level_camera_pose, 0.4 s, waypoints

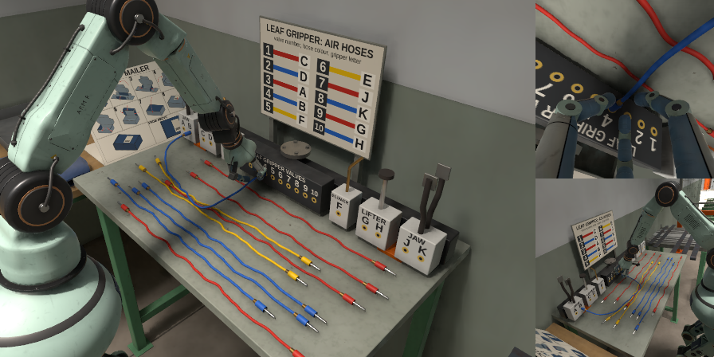R -43 687 1085, 34 88 33, -75 5 66, 30, tips 0 -23 146, 20 12 147, -20 12 147. Base. Camera 752, 0 54 84, 100 0 0
R489672521534588533425505566030t500500500i500500500m500500500 B500500500

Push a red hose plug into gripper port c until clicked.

R479661526532589533410518539030
